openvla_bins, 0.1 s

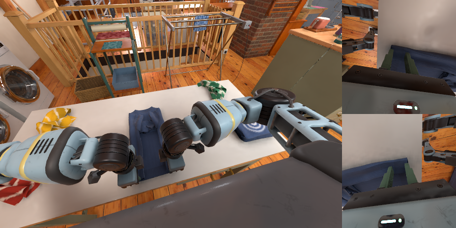R -1 194 473, -7 66 75, 25 74 -63, 31. L -129 222 449, 5 63 78, -26 -74 62, 31. Base. Head -15 50. Camera 1314, 0 -64 -77

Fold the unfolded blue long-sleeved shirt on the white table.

128 130 131 128 128 128 73 129 130 130 128 128 128 72 128 128 128 128 128
